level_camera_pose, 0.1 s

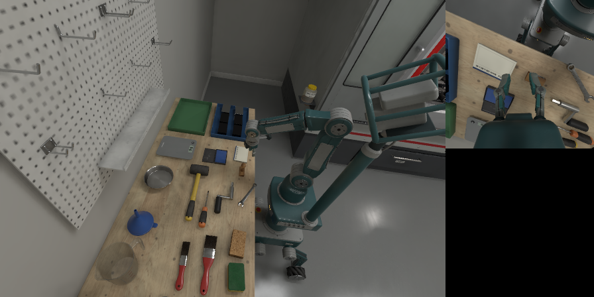R 250 831 791, 19 97 15, 32 8 -94, 32. Base. Camera 1857, 7 72 69, 99 -10 0
R562708448519597515532508406032 B500500500

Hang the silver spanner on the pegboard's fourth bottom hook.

R563708438523595520545508411032
